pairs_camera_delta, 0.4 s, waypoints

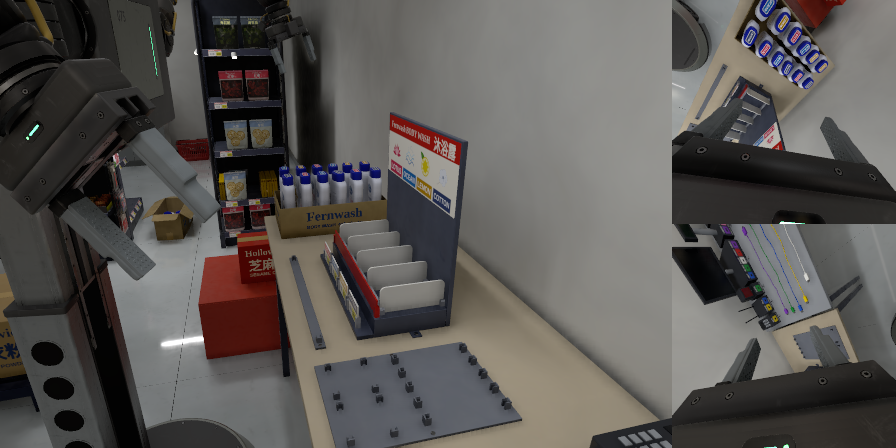R -129 8 335, 65 73 21, -75 57 34, 70. L -118 -495 1342, 33 86 39, 73 -50 48, 110. Base. Camera 607, -1 -93 -38

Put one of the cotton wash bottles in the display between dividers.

R: position x=+0 y=+0 z=+0 | L: position x=-26 y=+46 z=+39 rotation rx=+7.1 ry=+29.3 rz=+2.6 | base forward=+0 left=+0 turn_left=+0.0
